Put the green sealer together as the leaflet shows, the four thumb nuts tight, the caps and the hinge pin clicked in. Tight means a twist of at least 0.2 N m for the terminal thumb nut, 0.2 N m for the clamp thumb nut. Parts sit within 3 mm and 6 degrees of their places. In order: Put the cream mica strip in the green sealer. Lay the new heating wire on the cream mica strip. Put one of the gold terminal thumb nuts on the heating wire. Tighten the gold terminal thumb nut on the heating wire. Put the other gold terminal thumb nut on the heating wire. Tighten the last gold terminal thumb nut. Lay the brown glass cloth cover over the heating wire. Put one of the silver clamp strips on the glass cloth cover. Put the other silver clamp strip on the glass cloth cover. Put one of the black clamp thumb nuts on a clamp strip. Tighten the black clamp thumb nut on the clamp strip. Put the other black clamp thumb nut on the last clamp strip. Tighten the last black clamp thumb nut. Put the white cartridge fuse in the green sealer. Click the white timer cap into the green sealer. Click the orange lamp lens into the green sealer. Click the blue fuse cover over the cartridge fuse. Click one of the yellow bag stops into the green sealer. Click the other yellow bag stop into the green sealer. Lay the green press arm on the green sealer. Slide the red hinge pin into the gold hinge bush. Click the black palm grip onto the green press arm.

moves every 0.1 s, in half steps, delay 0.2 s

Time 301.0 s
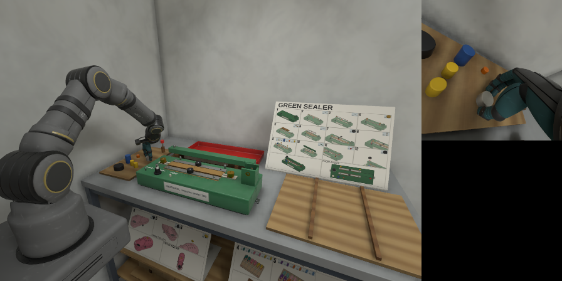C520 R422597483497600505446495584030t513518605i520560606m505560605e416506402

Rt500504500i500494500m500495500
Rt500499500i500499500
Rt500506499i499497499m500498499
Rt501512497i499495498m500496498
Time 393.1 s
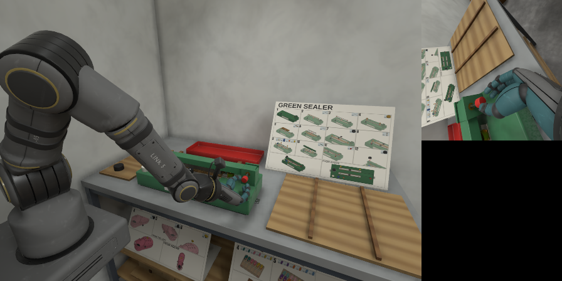C520 R518579391548502588554578469019t513524605i520555605m505556605e443496330

Rt500503500i500497500m500498500
Rt500505500i500494500m500496500
R502500503t500505500m500496500
Rt500505500i500495500m500496500
Rt500504500m500496500
Rt500501500m500498500
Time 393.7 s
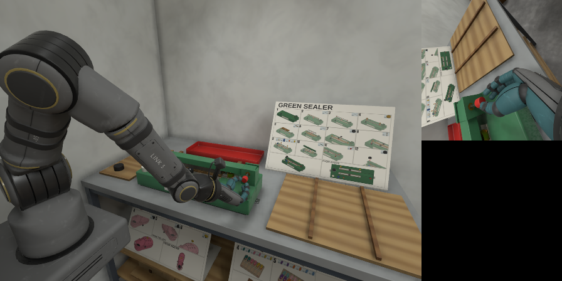C520 R518579391548502588554578469011t513528605i520550606m505553605e443496330

Rt500504499i499497499m500498500
Rt500501500i499500500m500498500
Rt500504499i499498500
Rt499499500i500501500
R501498502
R502498503
hold
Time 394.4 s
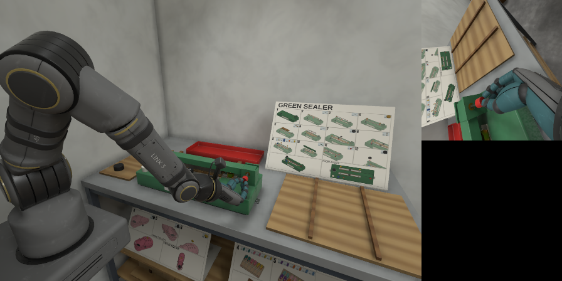C520 R518579391548502588554578469002t513533604i520546605m505548605e443497330

R502500508
R503500510
R507500515
R510500520
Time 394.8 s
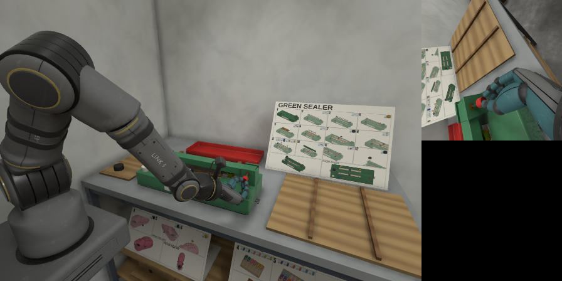C520 R519579391548502588554578469004t512531604i520547605m505548605e443496330

R512500523
R513500529t500501500
R515498533t501506498i500497499m500499500
R517500536t502511496i499495498m500497499
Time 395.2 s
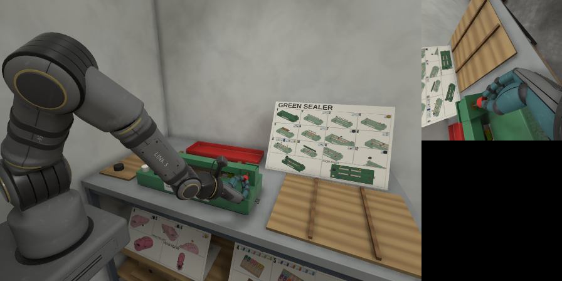C520 R520579393548503588554578469004t512531604i520547605m505546603e445497331

R515498533t502513495i499494498m500496499
R514500531
R513500529
R513500529
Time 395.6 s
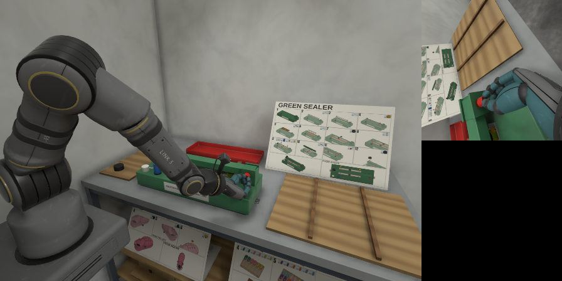C520 R521579397548502588554578469000t512533603i520547605m505543603e447498333

R513500525
R512500523
R506502510t502510497
R498502497
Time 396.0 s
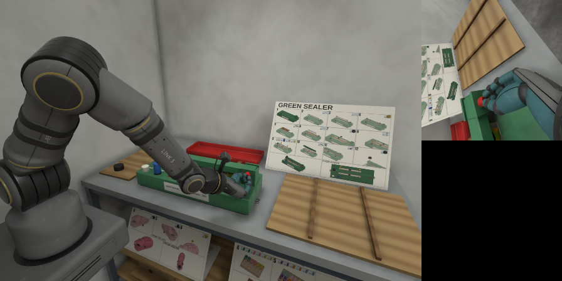C520 R522579398548502588554578469000t512534603i520546605m505543602e448498335

R490502480
R485502467
R485500467t501507497i499496498m500501500
Rt499494502i500503501m500504502
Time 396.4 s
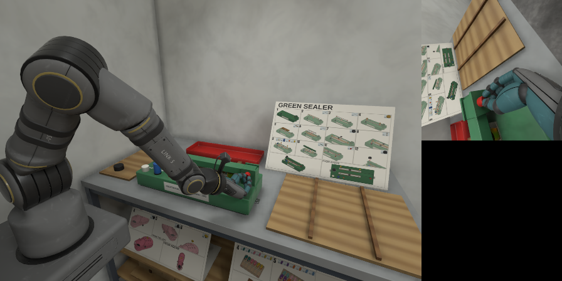C520 R521579397547502588554578469000t513536603i520545605m505543603e447498334

hold
hold
hold
R500470500t500496500i500503500m500503500
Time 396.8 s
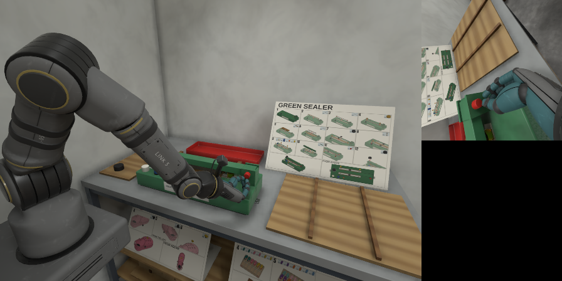C520 R520579394547502588554578469002t512532604i520547605m505547605e445497331

R499438503t500491500i500509500m500509500
R496406509498496497500t500486500i500514500m500514500
R488398523493492492500t500483500i500517500m500517500
R477420554485480483500t500482500i500518500m500518500
R460450585478468476500i500513500
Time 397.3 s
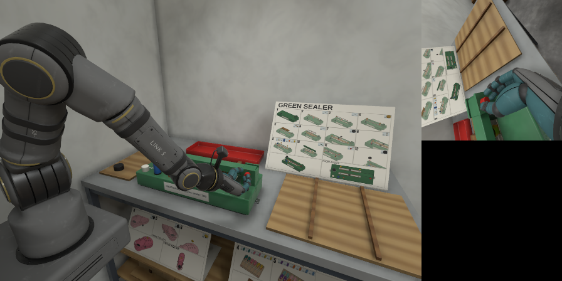C520 R519571394547502588554578469017t512525605i520554605m505554605e439493332

R450482610471458468500
R446500622469454465500
R443508626468454463500
R441510627468452463500
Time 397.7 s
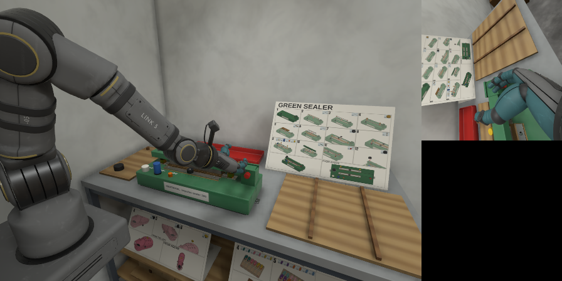C520 R514561405534508594567568470051t512508605i520572605m505572605e431487339

R439512626468452463500
R438512625467452461500
R434512622467452461500
R426512617464450461500
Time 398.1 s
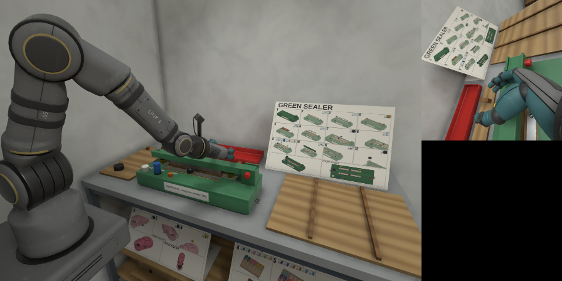C520 R504563426511521597586547480053t512507605i520572605m505572605e435487347

R415510610463448459500
R405510602463448459500
R394512591462446457500
R386512581462446457500
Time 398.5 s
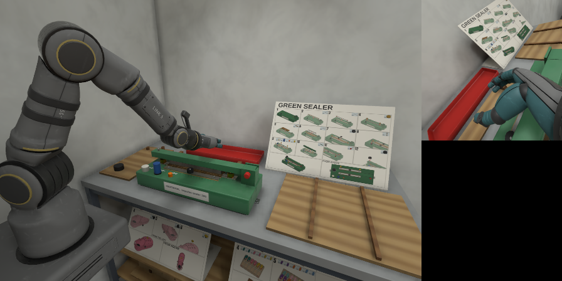C520 R491565446491540591597524499053t512507605i520572605m505572605e437489356

R377512568462446457500
R372512555463448459500
R366510542464448461500
R363510529465450462500
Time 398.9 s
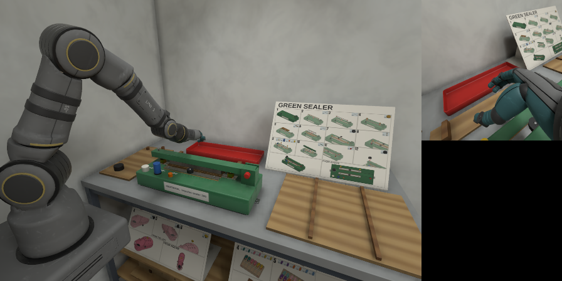C520 R473568459478562575596503526053t512507605i520572605m505572605e432488365

R361510517465452462500
R361510510466454464500
R367508504470458467500
R376508500473460472500
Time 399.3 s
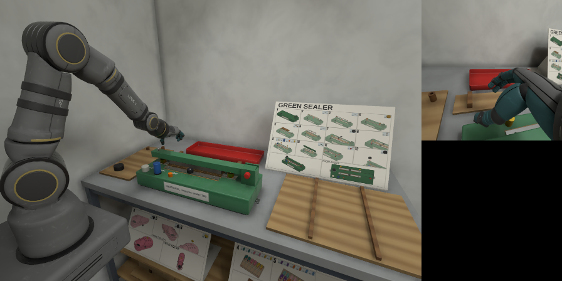C520 R451571465475581554584490553053t512507605i520572605m505572605e421485369

R387508499477464474500e446496496
R393508497478466476500e454498498
R400508498478470476500
R395508496477468474500
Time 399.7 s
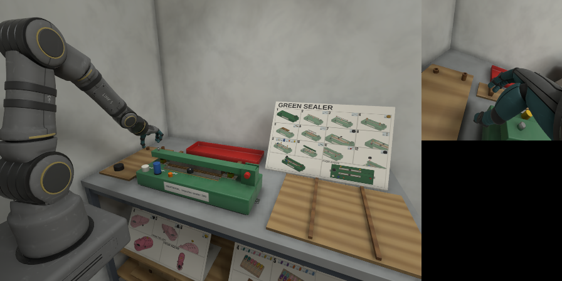C520 R430573464481592535568487572053t512507605i520572605m505572605e410484369

R382512495473464472500
R375522494471462471500
R381540493472464473500
R404558493478470479500
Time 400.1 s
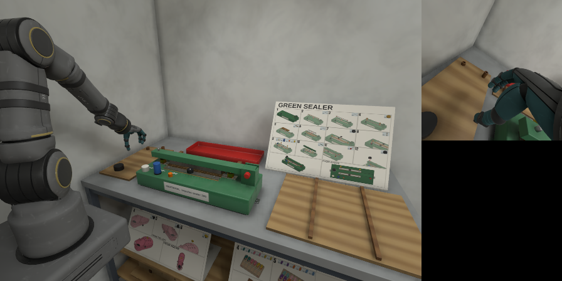C520 R413574464490597520552488585053t512507605i520572605m505572605e404484369

R439570495487480487500
R470564497
R490542499
hold
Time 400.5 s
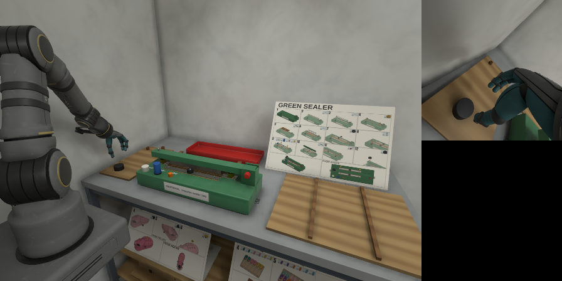C520 R396582462501600506535494594053t512507605i520572605m505572605e400486375

R502504499500500500500
hold
hold
R503520501
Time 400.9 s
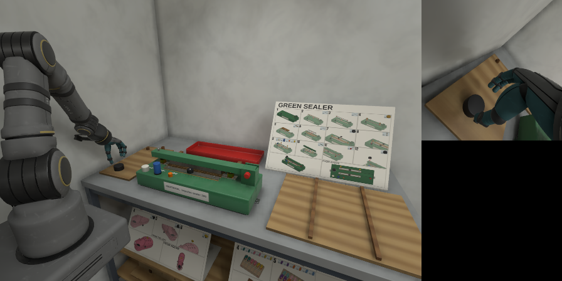C520 R394588462502600505533494594053t512507605i520572605m505572605e398488379

R502542499498500501500
R502554499
R503550501
R503534501
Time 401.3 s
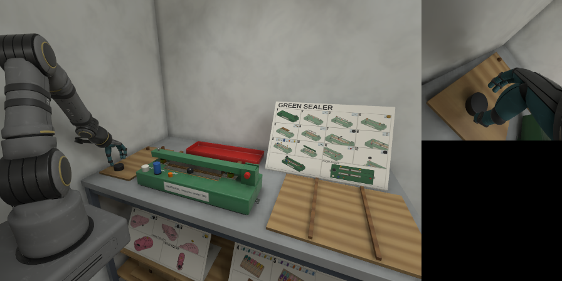C520 R394592462502600505533495594053t512507605i520572605m505572605e397489380

hold
hold
hold
hold
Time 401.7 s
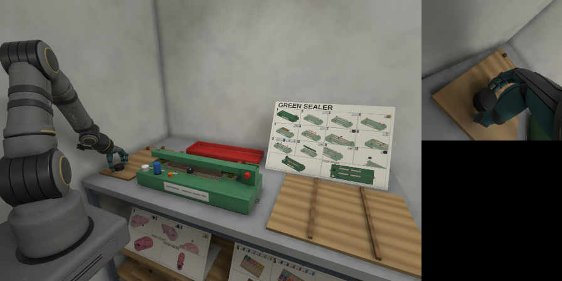C520 R395597462502600504533495594053t512507605i520572605m505572605e395491384

hold
hold
R502498499
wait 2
Rt500505500i500495500m500495500
hold
Rt500505500i500495500
Rt500504500i500495500m500495500
Rt500504500i500495500m500495500
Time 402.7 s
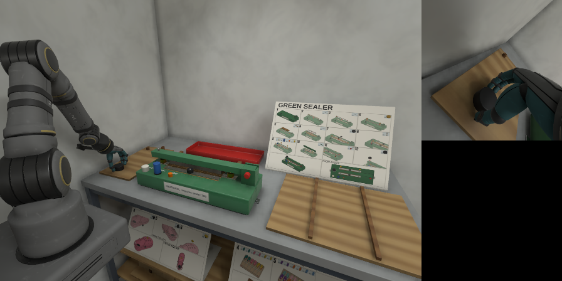C520 R395597462502600504533495594047t512509605i520569605m505569605e395491384

Rt500504500i500495500
Rt500504500i500495500m500496500
Rt500502500i500499500m500499500
Rt501509499i500497500m500497500
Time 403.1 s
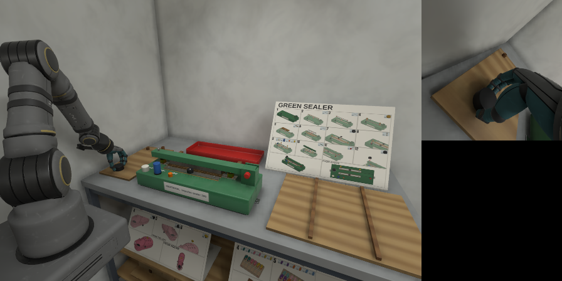C520 R395597462502600504533495594039t512513605i520564605m505564605e395491384

Rt501515498i499494499m500495499
R506484499500496500500t502517496i499492498m500493498
R512458497500490500500t501517496i499490498m500491497
R527442495500478500500i499489498m500490497
R541442491500464500500t501516497
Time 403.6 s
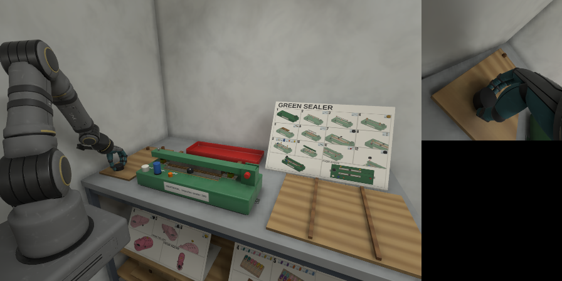C520 R395597462502600504533495594035t513516605i520563605m505563605e395491384

R554452488500454500500
R559460485500448500500e558482465
R561464484500446500500e561486470
R562466486500446500500
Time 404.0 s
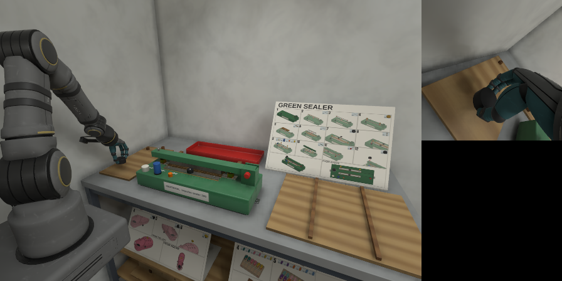C520 R400588461501600505516495599035t512515604i520562605m506562605e401487377

R564464487500442500500
R572458484500434500500
R583452482500426500500
R590448478498422501500
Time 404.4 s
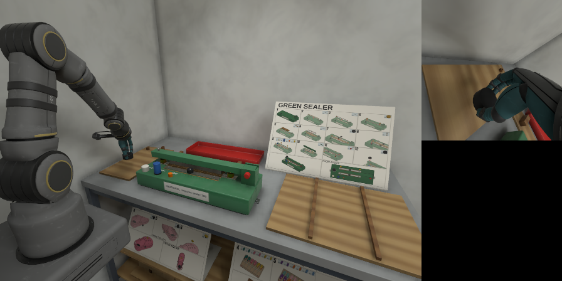C520 R409582459500600505485495599035t512515604i520562605m506562605e409485372

R592446479498420501500
R592446479498418501500
R592446479498418501500
R592448479498418501500
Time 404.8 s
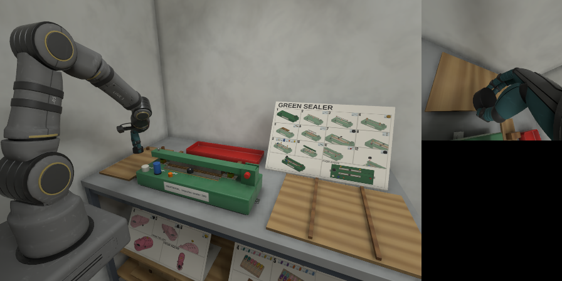C520 R423574455498600505445495584035t512515604i520562605m506562605e414485373

R584460480498426501500
R566488486500442500500
R543508490500462500500
R523514495500480500500
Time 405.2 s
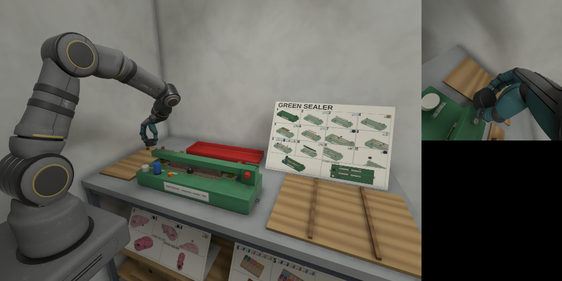C520 R437565452496600503414495550035t512515604i520562605m506562605e423490380

hold
hold
hold
hold
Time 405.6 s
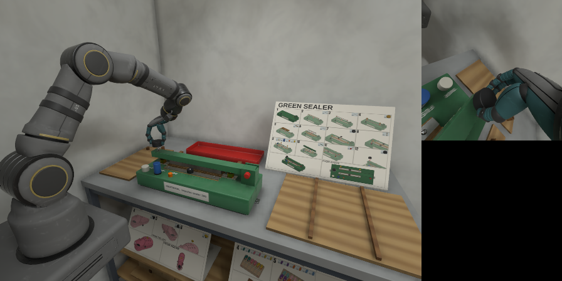C520 R443566450495600502406495535035t512515604i520562605m506562605e427494384

hold
R500500500
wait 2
R500504504
R501508506
R501512506
R499512503
R500510500
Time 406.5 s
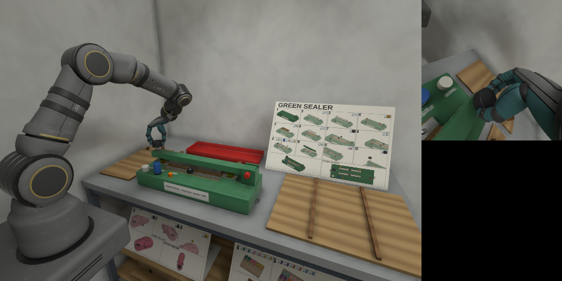C520 R443567451495600502406495535035t512515604i520562605m506562605e427494385

R500510500
R500510500
R502510499
R500510500
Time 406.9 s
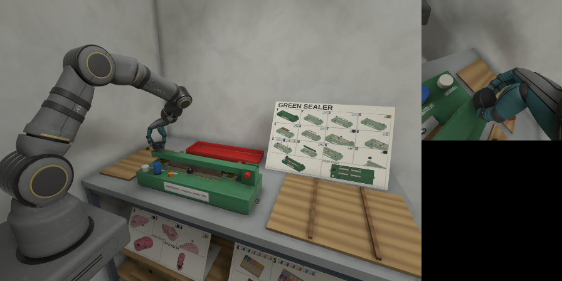C520 R443569451495600502406495535035t512515604i520562605m506562605e427495386

R500510500
R499508498
R499504494
hold
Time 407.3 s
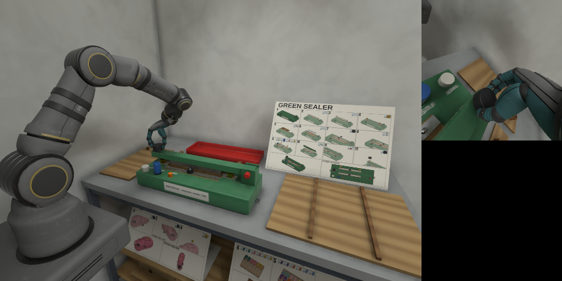C520 R443571451495600502406495535035t512515604i520562605m506562605e428495386

hold
hold
hold
Rt501509499i499496499m500496499
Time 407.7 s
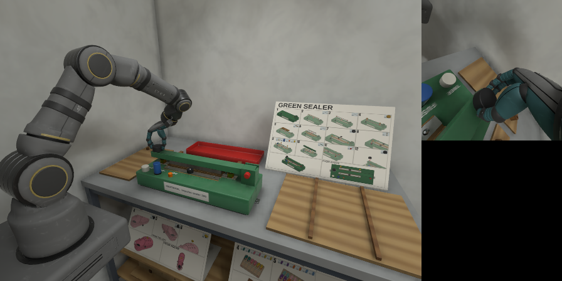C520 R443572451495600502406495535035t512515604i520562605m506562605e427495386

Rt501500500i500499500m500499500
Rt500499500i500501500m500501500
Rt500499500i500502500m500502500
Rt500499500i500502500m500502500
